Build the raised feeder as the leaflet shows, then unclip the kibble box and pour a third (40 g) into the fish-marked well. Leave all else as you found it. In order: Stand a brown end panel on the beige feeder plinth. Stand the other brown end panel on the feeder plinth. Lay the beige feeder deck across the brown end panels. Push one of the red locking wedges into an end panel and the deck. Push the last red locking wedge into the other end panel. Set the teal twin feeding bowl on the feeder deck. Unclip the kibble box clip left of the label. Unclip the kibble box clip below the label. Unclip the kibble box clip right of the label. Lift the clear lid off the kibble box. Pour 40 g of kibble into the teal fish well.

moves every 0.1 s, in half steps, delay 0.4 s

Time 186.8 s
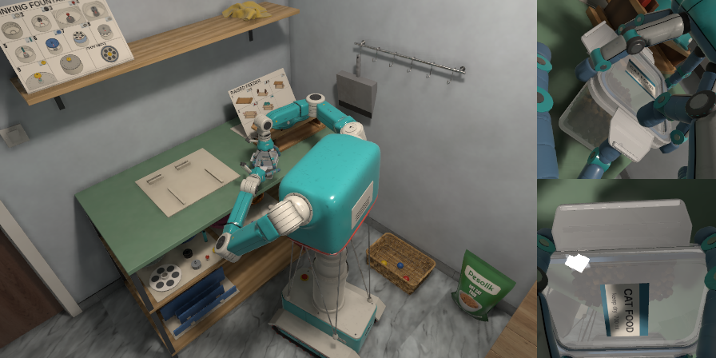C540 R479776617500600499588500548126t500427622i575500621m500573621r424500621e543723651 L473777599524525594506403524019t500521610i580500620m500489607r418500620e442780481

Rt499526505i438496501m496468505r566496500 L497492486
Rt499526505i438496501m496468505r566496499 L495502477t500503500i502500499m500496501r497500498
Rt499527505i438496501m496468505r566496499 L495514472t500509500i508500495m500489502r494500496
Rt499527505i438496501m496468505r566496499 L495524472t500508501i510500493m500489503r490500493
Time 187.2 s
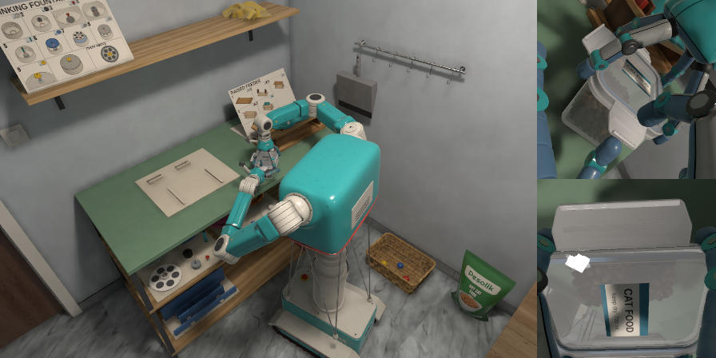C540 R479776617500600500588500548126t500427622i575500621m500573621r424500621e543723651 L472774596524525594506403524023t500521611i583500618m500485608r417500619e441779479

Rt499527505i438496501m496468505r566496499 L498518480i508500494m500491502e496498476
Rt499526505i438496501m496468505r566496499 Lt500501500r496500497
Rt499526505i438496501m496468505r566496499 Li503500497m500497501r497500497
Rt499527505i438496501m496468505r567496499 Li503500497r497500497
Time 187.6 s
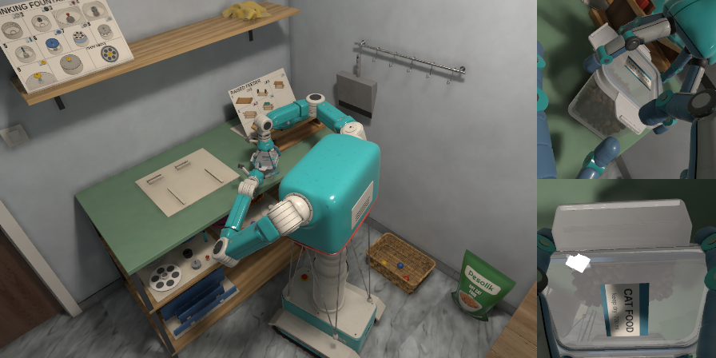C540 R479776617500600500588500548126t500427622i575500621m500573621r424500621e543723651 L471775592524525594506403524029t500524611i586500617m500481609r415500617e440780474

Rt499527505i438496501m496468505r567496499 Li503500497r497500497
R501494499500506500500t499527505i438496501m496468505r567496499 Li505500495
R501490499500514500500t499527505i438496501m496468505r567496499 Li506500495
R501488499500534500500t499527505i438496501m496468505r567496499
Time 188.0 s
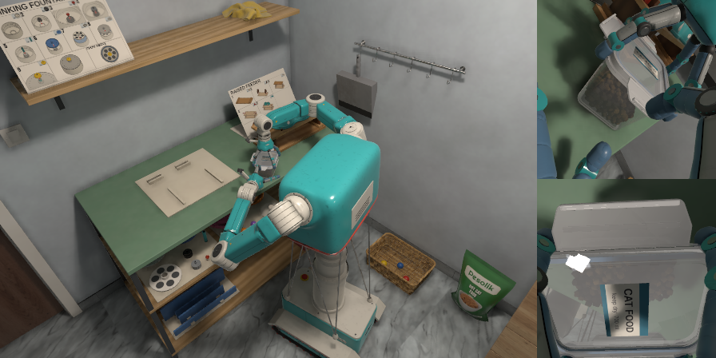C540 R479776617500600500588500548126t500427622i575500621m500573621r424500621e543722651 L470778589524525594506403524043t500529611i593500612m500473611r409500613e439779471

R500490500500554500500t499527505i438495501m496468505r567496499 Li503500497
R500494500500564500500t499527505i438495501m496468505r567496499
R500494497500568500500t499527505i438495501m496468505r567496499 Li501500499
R500494497500568500500t499527505i438495501m496468505r567496499 Li503500497
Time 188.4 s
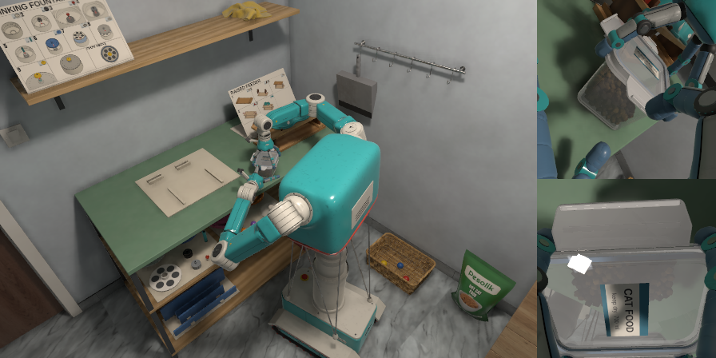C540 R479776617500600500590500544126t500427622i575500621m500573621r424500621e543722651 L470778589524525594506403524043t500529611i593500611m500472611r410500613e439779471

R501496499501566501500t499527505i438495501m496468505r567496499 Li503500497
R501496499501566501500t499527505i438495501m496468505r567495499
R501496499500568500500t499527505i438495501m496468505r567495499
R500496497500568500500t499527505i438495501m496468505r567495499 Li503500497
